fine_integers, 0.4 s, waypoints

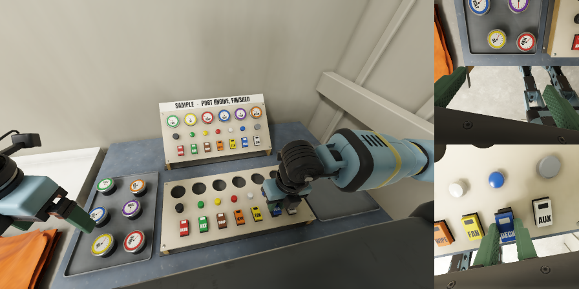R 304 -236 956, 1 0 -100, -1 -100 0, 22. L 286 250 1120, -1 0 -100, -24 -97 1, 110. Base. Head -11 44. Camera 116 -16 1431, 71 -14 -69, -20 -98 0
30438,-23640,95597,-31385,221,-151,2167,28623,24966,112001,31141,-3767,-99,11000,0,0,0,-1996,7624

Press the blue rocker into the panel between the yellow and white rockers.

30452,-23694,93136,-31388,211,-162,840,28626,24971,112001,31140,-3768,-99,11000,-3,1,-1,-1997,7612
